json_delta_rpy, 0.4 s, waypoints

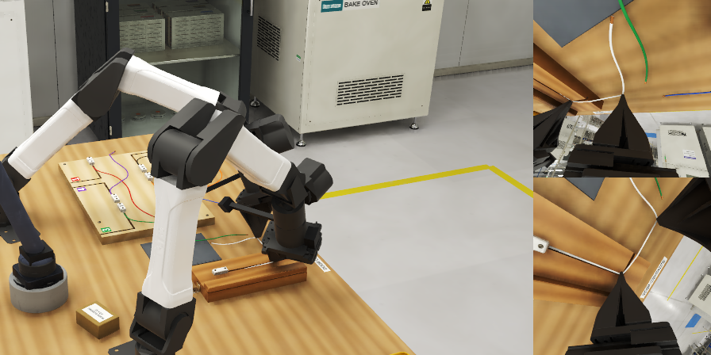R 402 -156 32, 35 25 -90, 76 49 43, 0. L 441 -53 25, 23 -37 -90, 76 64 -7, 0. Camera -512 -1275 914, 56 70 -44, 80 -60 5

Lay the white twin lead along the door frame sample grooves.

{"right": {"position": {"x": 0.0, "y": 0.1, "z": 0.0}, "rotation": {"roll": -0.6, "pitch": 0.4, "yaw": -0.1}}, "left": {"position": {"x": -14.7, "y": 3.2, "z": -4.7}, "rotation": {"roll": -0.1, "pitch": 0.1, "yaw": 0.1}}}
